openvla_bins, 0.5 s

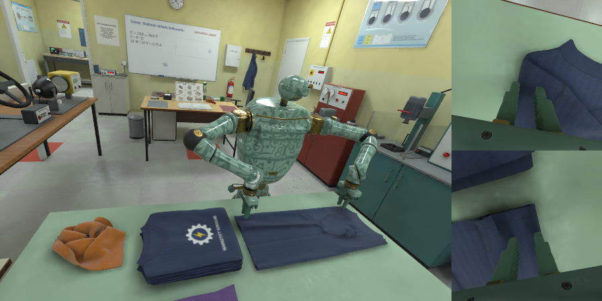R 91 295 940, -12 91 40, -26 -42 87, 22. L 638 297 1105, -13 90 42, 26 44 -86, 22. Base. Camera 1459, 13 -90 -41

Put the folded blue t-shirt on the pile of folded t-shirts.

154 95 88 129 91 112 65 113 88 96 122 164 145 64 128 128 128
